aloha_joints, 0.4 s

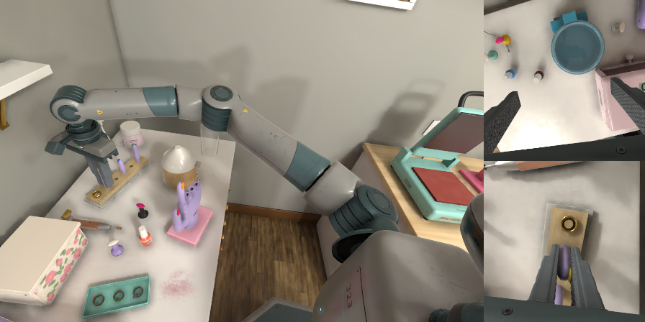R joints 104 29 -104 60 -76 90 -51, 765 -280 47, 0 0 -100, 99 -16 0, 15. L joints 136 44 -119 76 -60 103 -152, 615 389 269, 0 0 -100, 0 -100 0, 128. Torso joints 456. Base. Camera 326 99 593, 7 -74 -67, -97 -20 12
[2.382, 0.761, -2.078, 1.331, -1.049, 1.794, -2.660, 1.00, 1.815, 0.504, -1.807, 1.043, -1.331, 1.570, -0.892, 0.12, 0.456, 0.000, 0.000, 0.000]

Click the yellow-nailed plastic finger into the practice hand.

[2.383, 0.762, -2.078, 1.333, -1.049, 1.794, -2.659, 1.00, 1.865, 0.526, -1.796, 1.100, -1.331, 1.592, -0.856, 0.00, 0.456, 0.000, 0.000, 0.000]
